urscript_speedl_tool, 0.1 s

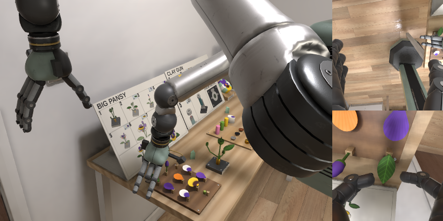R -28 624 732, -15 99 8, -34 3 -94, 35, tips 0 -28 129, 23 98 133, 0 25 130, -23 98 133. L -246 288 554, 0 100 0, 74 0 67, 126, tips 0 76 145, 23 -74 147, 0 -74 147, -23 -74 147. Base. Camera 667, 1 45 89, 100 -3 0

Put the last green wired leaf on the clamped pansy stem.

speedl(in_tool([0.011, -0.005, 0.018, 0.00, 0.00, 0.00]), a=5) # right
rq_move(184) # right
set_thumb([0.000, 0.000, 0.000]) # right
set_index([0.000, 0.000, 0.000]) # right
set_middle([0.000, 0.000, 0.000]) # right
set_ring([0.000, 0.000, 0.000]) # right
speedl(in_tool([0.000, 0.000, 0.000, 0.00, 0.00, 0.00]), a=5) # left
rq_move(0) # left
set_thumb([0.000, 0.000, 0.000]) # left
set_index([0.000, 0.000, 0.000]) # left
set_middle([0.000, 0.000, 0.000]) # left
set_ring([0.000, 0.000, 0.000]) # left
set_base([0.000, 0.000, 0.00])
